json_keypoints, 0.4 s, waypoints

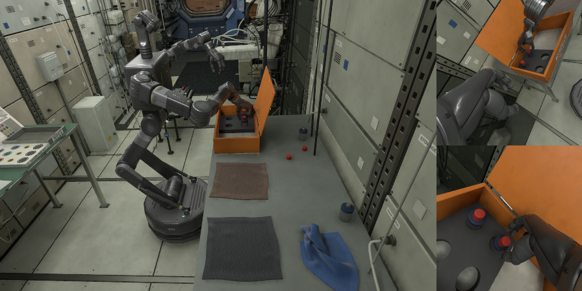R 515 1 85, 0 0 -100, 97 26 0, 46, tips 15 16 124, 24 77 126, 6 77 125, -10 40 66, -21 39 60. L 343 289 282, 0 1 -100, -82 58 1, 41, tips 15 -19 124, 24 -75 125, 6 -75 125, -10 -40 66, -22 -39 59. Base. Camera 503 -1380 797, -10 83 -55, 99 7 -7
{"right": {"points": [515.5, 1.6, 204.8, 483.5, -7.3, 84.9, 547.2, 9.5, 84.7], "thumb": [15.0, 16.2, 124.5], "index": [24.0, 77.1, 125.9], "middle": [6.4, 77.0, 125.3], "ring": [-9.9, 40.3, 65.8], "little": [-21.4, 38.9, 59.6]}, "left": {"points": [343.9, 288.6, 402.1, 318.3, 307.1, 282.4, 368.4, 271.8, 281.9], "thumb": [15.1, -18.7, 124.0], "index": [23.8, -75.0, 125.2], "middle": [5.9, -74.9, 125.0], "ring": [-10.2, -40.0, 65.9], "little": [-21.8, -39.4, 59.5]}, "base": [0.0, 0.0, 0.000]}

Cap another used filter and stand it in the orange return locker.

{"right": {"points": [494.4, -1.8, 308.6, 464.4, -15.2, 188.5, 525.0, 11.8, 188.7], "thumb": [15.1, 15.5, 124.4], "index": [24.0, 77.3, 125.9], "middle": [6.4, 76.8, 125.2], "ring": [-10.0, 40.4, 65.2], "little": [-20.8, 38.9, 59.1]}, "left": {"points": [343.7, 288.7, 402.2, 318.1, 307.2, 282.4, 368.4, 271.8, 282.0], "thumb": [15.5, -18.0, 124.0], "index": [23.7, -75.3, 125.1], "ring": [-10.3, -40.0, 65.9], "little": [-21.3, -39.5, 59.6]}, "base": [0.1, 0.1, 0.000]}
